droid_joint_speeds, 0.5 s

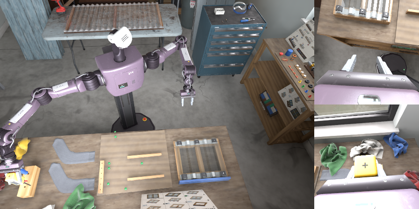R joints 101 97 -99 53 -52 14 71, 413 -818 269, 63 -23 -74, -34 -94 0, 42. L joints 90 110 -95 132 -64 -5 90, 355 385 205, 35 -11 -93, -34 -94 -1, 62. Torso joints 789. Base. Camera 998 -230 1404, -51 27 -82, 45 89 2

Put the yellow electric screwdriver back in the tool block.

[0.00, 0.00, 0.00, 0.00, 0.00, 0.00, 0.00, 0.71, 0.00, 0.00, 0.00, 0.00, 0.00, 0.00, 0.00, 0.44, 0.000, -0.028, -0.126, 0.002]
